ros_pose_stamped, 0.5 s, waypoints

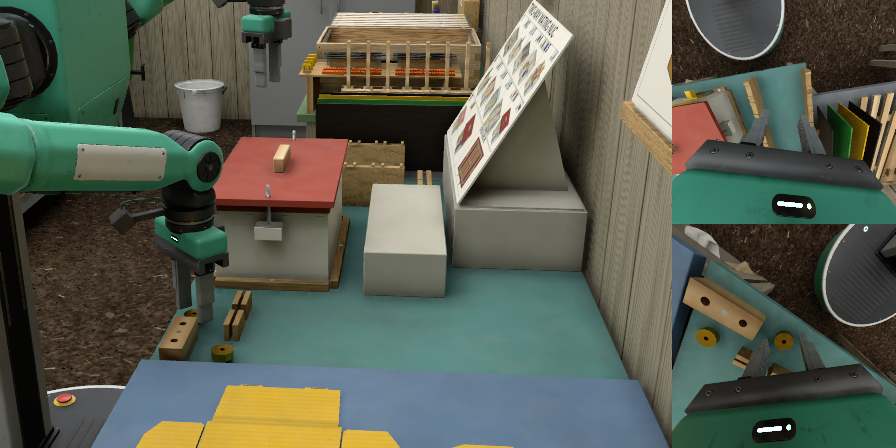R 372 -351 806, -1 0 -100, -71 71 1, 44. L 390 226 1001, 0 0 -100, 34 94 0, 43. Base. Camera 652 -1400 1344, -8 93 -36, 100 8 0
right_pose: {position: {x: 0.3718, y: -0.3511, z: 0.8060}, orientation: {x: 0.383, y: -0.924, z: -0.004, w: 0.006}}
right_gripper: {position: 0.0439}
left_pose: {position: {x: 0.3904, y: 0.2257, z: 1.0012}, orientation: {x: -0.172, y: -0.985, z: 0.001, w: 0.002}}
left_gripper: {position: 0.0430}
base: {forward: 0.0000, left: 0.0000, turn_left: 0.000}

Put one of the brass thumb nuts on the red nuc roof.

right_pose: {position: {x: 0.3717, y: -0.3510, z: 0.7942}, orientation: {x: 0.383, y: -0.924, z: -0.004, w: 0.005}}
left_pose: {position: {x: 0.3902, y: 0.2261, z: 1.0011}, orientation: {x: -0.170, y: -0.985, z: 0.001, w: 0.002}}
base: {forward: -0.0005, left: 0.0002, turn_left: 0.000}
